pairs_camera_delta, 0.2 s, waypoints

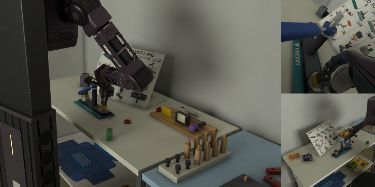R -180 41 1532, -7 94 34, 10 -34 94, 20, tips 12 23 104, 20 56 105, 5 56 105, -9 36 47, -18 35 43. Base. Camera 636, 3 -94 -34

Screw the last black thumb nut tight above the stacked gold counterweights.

position x=-1 y=+1 z=-1 rotation rx=-0.6 ry=+10.9 rz=+3.6 grip=-15 thumb thumb_x=+3 thumb_y=+8 thumb_z=-2 index index_x=-1 index_y=-5 index_z=-1 middle middle_x=-1 middle_y=-4 middle_z=-1 ring ring_x=+0 ring_y=+0 ring_z=+0 little little_x=+1 little_y=-1 little_z=+1 | base forward=+0 left=+0 turn_left=+0.0
